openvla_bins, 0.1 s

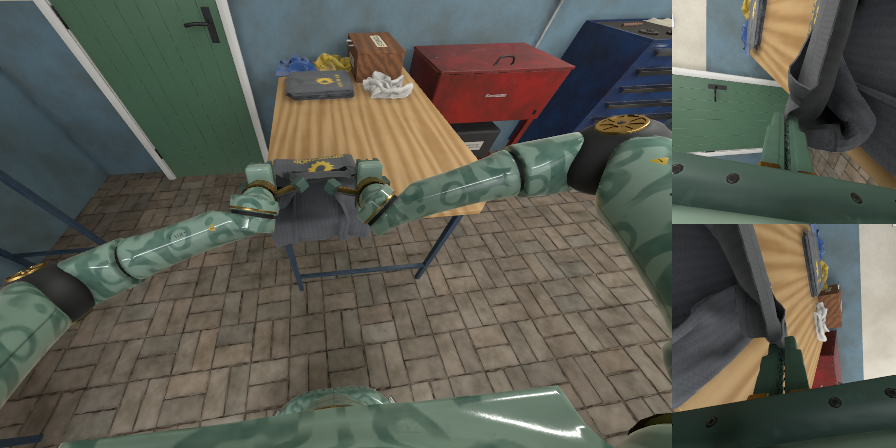R 59 -132 572, -11 -52 85, -2 -85 -52, 4. L -165 -124 567, -10 -51 85, 4 85 52, 2. Base. Head -5 52. Camera 1303, 0 -61 -79

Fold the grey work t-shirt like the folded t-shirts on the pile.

129 138 130 130 128 128 9 129 137 129 130 128 128 0 128 128 128 128 128
